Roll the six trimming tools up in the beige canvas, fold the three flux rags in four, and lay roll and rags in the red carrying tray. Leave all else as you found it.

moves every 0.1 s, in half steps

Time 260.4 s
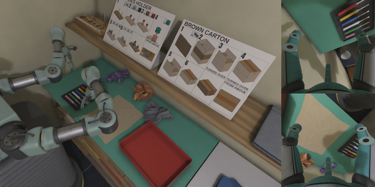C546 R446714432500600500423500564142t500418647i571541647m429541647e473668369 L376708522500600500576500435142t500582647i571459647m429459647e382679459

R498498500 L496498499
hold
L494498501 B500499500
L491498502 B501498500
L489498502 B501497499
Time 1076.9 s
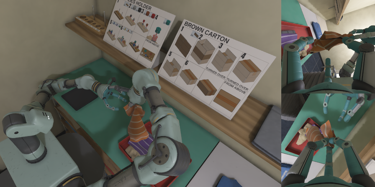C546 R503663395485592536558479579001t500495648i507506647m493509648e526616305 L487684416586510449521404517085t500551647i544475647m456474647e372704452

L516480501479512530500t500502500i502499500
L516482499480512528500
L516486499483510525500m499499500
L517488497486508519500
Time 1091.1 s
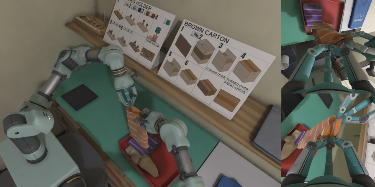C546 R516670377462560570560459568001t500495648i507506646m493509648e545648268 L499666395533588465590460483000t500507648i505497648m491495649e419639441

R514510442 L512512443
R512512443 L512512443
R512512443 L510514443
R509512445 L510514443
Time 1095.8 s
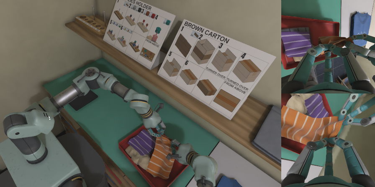C546 R555707363471565570547446570001t500495648i507506646m493509648e546668256 L539704380551585488583448479000t500506648i505497648m491495649e449654425

R494488499 L496484501
R490480498 L494476501
R486476497 L494470501
R484472497e499482504 L492468500
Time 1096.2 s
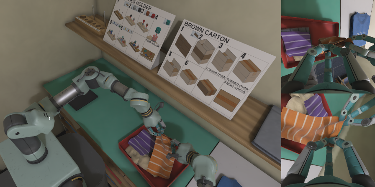C546 R555705363471565570547446570001t500495648i507506646m493509648e545667256 L539701380551585488583448479000t500506648i505497648m491495649e449653425

R484470497e498486500 L490468500
R485468495e498486500 L486470497
R485468495 L485472495
R485472495 L483478494
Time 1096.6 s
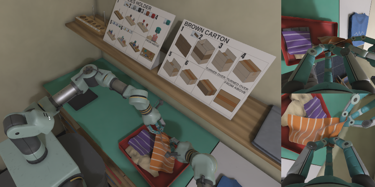C546 R553700362471565570547446570001t500495648i507506646m493509648e545665255 L537697380551585488583448479000t500506648i505497648m491495649e448650425

R487476495500498500500 L485482493
Rm533476469
L492492498
hold
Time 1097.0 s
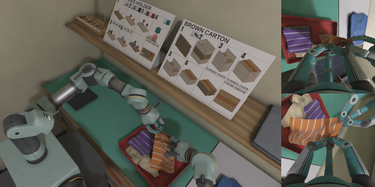C546 R551698361470565570547446570001t500495648i507506646m493509648e544664254 L536695379551585488583448479000t500506648i505497648m491495649e447648425

hold
L496498499
R496496499
hold
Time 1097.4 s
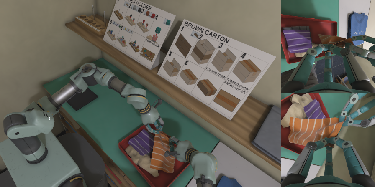C546 R551698362470565570546446570001t500495648i507506646m493509648e544664254 L536695379551585488583448479000t500506648i505497648m491495649e447648425

hold
hold
hold
hold
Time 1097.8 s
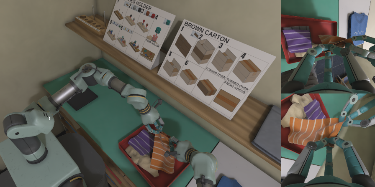C546 R551698361470565570546446570001t500495648i507506646m493509648e544664254 L536695379551585488583448479000t500506648i505497648m491495649e447648425

hold
hold
hold
hold
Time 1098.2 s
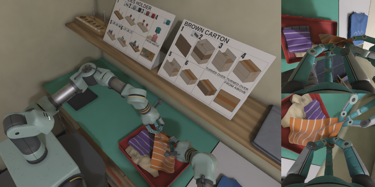C546 R551698361470565570547446570001t500495648i507506646m493509648e544664254 L536695379551585488583448479000t500506648i505497648m491495649e447648425

hold
hold
hold
hold
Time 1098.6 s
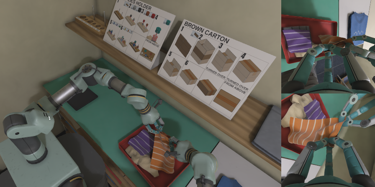C546 R551698361470565570547446570001t500495648i507506646m493509648e544664254 L536695379551585488583448479000t500506648i505497648m491495649e447648425

hold
hold
hold
hold
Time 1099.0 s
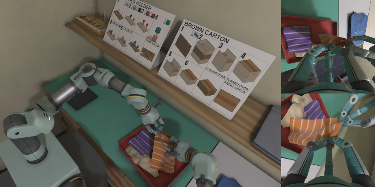C546 R551698361470565570547446570001t500495648i507505646m493509648e544664254 L536695379551585488583448479000t500506648i505497648m491495649e447648425

hold
hold
hold
hold
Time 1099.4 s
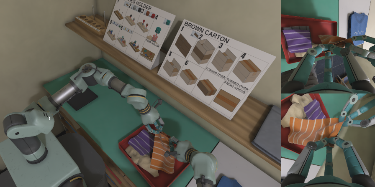C546 R551698361470565570547446570001t500495648i507505646m493509648e544664254 L536695379551585488583448479000t500506648i505497648m491495649e447648425

hold
R498496502 L496492501502498498500
L498488502505498497500
R499496504 L498486500509498496500
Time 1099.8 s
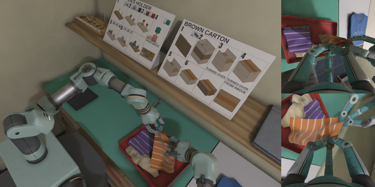C546 R551698362470565570547446570001t500495648i507505646m493509648e544664254 L536695379551585489582448479000t500506648i505497648m491495649e447648425

R499498504 L498484500509498496500
R499498504 L498484500509498494500
R499498504 L498484500509496496500
L498488500507498495500
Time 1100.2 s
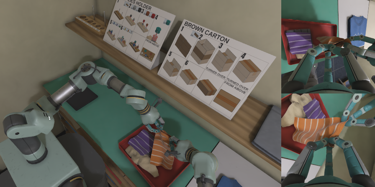C546 R552698362470565570546446570001t500495648i507505646m493509648e545664255 L536692379554584494581446477000t500506648i505497648m491495649e447645423

hold
hold
L496496501
hold
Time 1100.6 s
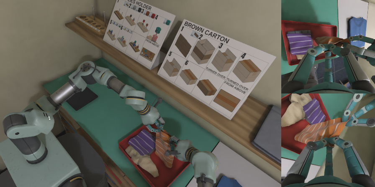C546 R552698362470565570547446570001t500495648i507505646m493509648e545664255 L536692379555584496581446476000t500506648i505497648m491495649e447644423

hold
hold
hold
hold
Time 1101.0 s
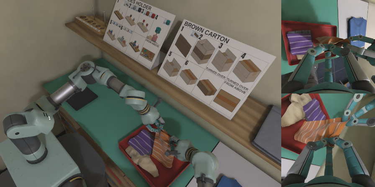C546 R552698362470565570546446570001t500495648i507505646m493509648e545664255 L536692379555584496581446476000t500506648i505497648m491495649e446644423

hold
hold
hold
hold
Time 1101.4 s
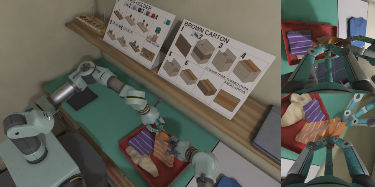C546 R552698362470565570547446570001t500495648i507505646m493509648e545664255 L536692380555584496581446476000t500506648i505497648m491495649e446644423

hold
hold
hold
hold
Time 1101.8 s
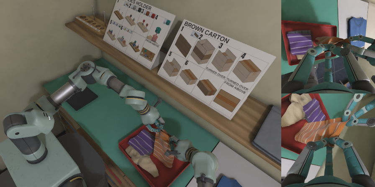C546 R552698362470565570547446570001t500495648i507505646m493509648e545664255 L536692380555584496581446476000t500506648i505497648m491495649e446644423

hold
hold
hold
hold
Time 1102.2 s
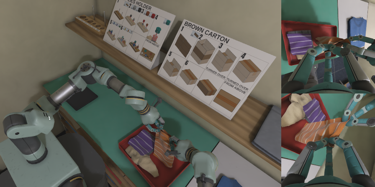C546 R552698362470565570547446570001t500495648i507505646m493509648e545664255 L536692380555584496581446476000t500506648i505497648m491495649e446644423

hold
hold
hold
R494486499 L494488499
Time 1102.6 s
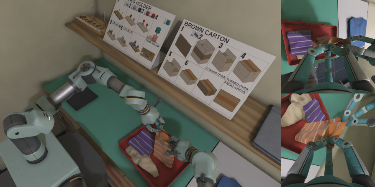C546 R552698362470565570547446570001t500495648i507505646m493509648e545664255 L536692380555584496581446476000t500506648i505497648m491495649e446644423

R493474496 L491476496
R487458493 L485460493
R482448490 L480450488
R479448485 L475448484
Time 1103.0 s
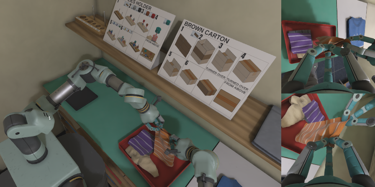C546 R551693362470565570547446570001t500495648i507505646m493509648e544663254 L535687379555584496581446476000t500506648i505497648m491495649e445641422

R475454483 L471454482
R470464477500502502500 L468462477498500502500
R467470473499502504500 L465470472
R462476468498504508500 L462476468495500503500
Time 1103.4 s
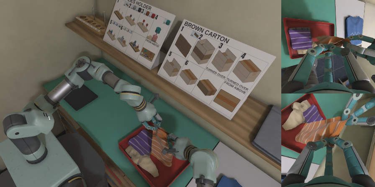C546 R547687358470565570547446570001t500495648i507505646m493509648e543662251 L531681375554584495581446477000t500506648i505497648m491495649e443637422

R459480463500504510500 L456480464493502503500
R456484458499506514500 L455482460493502503500
R452486455499504514500 L451486459491504504500
R452490455497504514500 L452490457491504506500
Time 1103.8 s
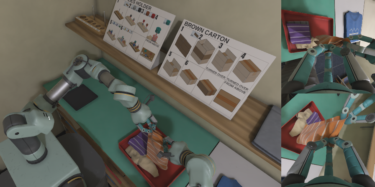C546 R540684352468563571553450569001t500495648i507505646m493509648e540664245 L524678369553584491582447478000t500506648i505497648m491495649e441634422

R454494458498504512500 L453492460488504508500
R454496458498502512500 L453496460488504510500
R452500457498502512500 L453498460485504511500
R452502455498500512500 L453502460483506513500
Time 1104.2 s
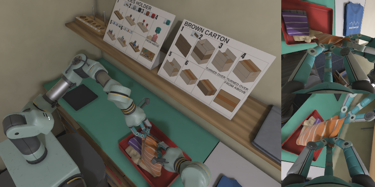C546 R533684345465562571557455568001t500495648i507505646m493509648e536667238 L517677362548586485584449480000t500507648i505497648m491495649e441634423

R454506458498500510500 L453506460483506515500
R457508460498500508500 L457508462483506513500
R460512465 L460512467488504510500
R464522468 L463522470492502507500
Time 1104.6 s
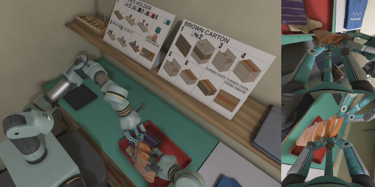C546 R526685339462560570560458568001t500495648i507505646m493509648e533672233 L510679356542588475587454481000t500507648i505497648m491495649e441637424

R469534473498500502500 L468534475
R479538481 L479538481
R491536494 L491536494
R508530510 L510530512
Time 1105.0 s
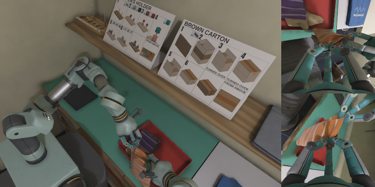C546 R522691335462561570560459569001t500495648i507505646m493509648e530675229 L506685352540588474587455482000t500507648i505497648m491495649e442640425

R521522525 L525522528
R533518536 L537516540
R538514541 L542514544
R539514539501500496500 L540516543
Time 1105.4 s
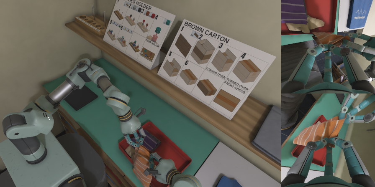C546 R527695340461561569560459569001t500495648i507505646m493509648e533674232 L512689357540588474587455482000t500507648i505497648m491495649e443643426

R535514536502500492500 L538516541
R534516534504500489500e518482530 L537516538
R531516535504500489500e518480530 L537516538
R531516535502500488500 L535516538
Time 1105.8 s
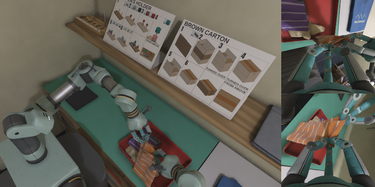C546 R533698346464561570558456569001t500495648i507505646m493509648e536671237 L519692364540588474587455482000t500507648i505497648m491495649e444647427

R532516533502500492500 L535518538500500498500
R532518533 L535520536505498495500
R532520533 L535520536510496490500
R532520533 L534520534517494487500
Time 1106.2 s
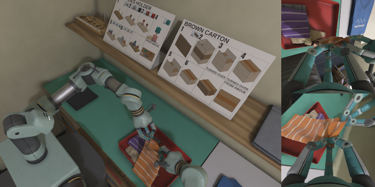C546 R539701351466562570556453568001t500495648i507505646m493509648e539669242 L525695370542588476587454481000t500507648i505497648m491495649e445650427

R530522533 L532520533520494484500
R530520533 L532520533520494484500
R530520535500500498500 L533520536517496485500
R531520535501500494500 L533522536515496489500
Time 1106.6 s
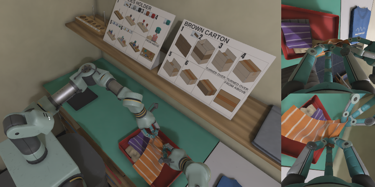C546 R545705357466562570556453568001t500495648i507505646m493509648e542668248 L531699376550586487583449479000t500506648i505497648m491495649e446650427

R531520535502498490500 L535522536512496490500
R531520535501496486500 L535522536512496492500
R530518533501494484500e517494544 L534520534509496494500
R526514530501494484500e514492540 L528516530
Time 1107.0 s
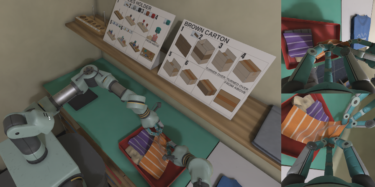C546 R550709362468563570552450569001t500495648i507505646m493509648e545667255 L537703381553584492581446477000t500506648i505497648m491495649e448652426

R520510523501496486500 L521512525505498497500
R509506514
hold
hold
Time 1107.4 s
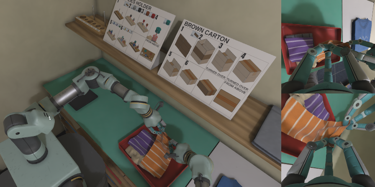C546 R554711366470565570547446570001t500495648i507505646m493509648e546666258 L541705385555584495581446477000t500506648i505497648m491495649e449654425

R498496500500500498500
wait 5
R496496501
hold
hold
R502500502 L502502502
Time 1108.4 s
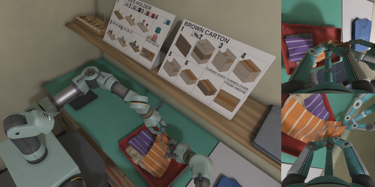C546 R554711366471565570547446570001t500495648i507505646m493509648e546666258 L541705385555584495581446477000t500506648i505497648m491495649e449654425

R505506505500498498500 L505508505
R512514509501498496500 L512516509502498500500
R518520512501498494500 L516522512502498498500
R523522515501498494500 L519524514
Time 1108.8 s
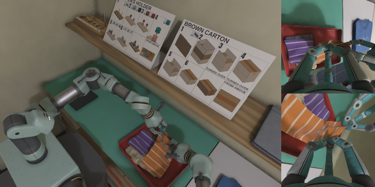C546 R556713367471566570545445570001t500495648i507505646m493509648e547667260 L543707386555584496581446477000t500506648i505497648m491495649e450655424

R525524517501498494500 L521526515502498498500
R525522517502498492500 L523524517502498498500
R525522517502498492500 L523524515502496498500
R525522517502498490500 L521524515503496496500
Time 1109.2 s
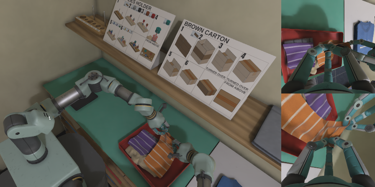C546 R560717370473566570542443570001t500495648i507505646m493509648e548669264 L547712389555583498581446477000t500506648i505497648m491495649e452659423

R525522517500498490500 L521524515
R525522517500496490500 L523522517503496496500
R527520518500498490500 L523522517
R527520518502496490500 L523522515505496497500
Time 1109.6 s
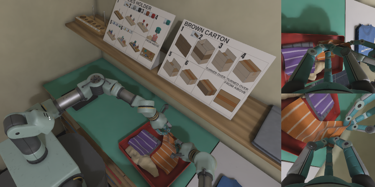C546 R565721373475567570538441571001t500495648i507505646m493509648e550670268 L551716391556583500581445478000t500506648i505497648m491495649e454662422

R527520518502496490500 L523522515
R527520518502496490500 L523520515505496497500
R525518517502498490500 L523520517
R521514517502498490500 L519516514
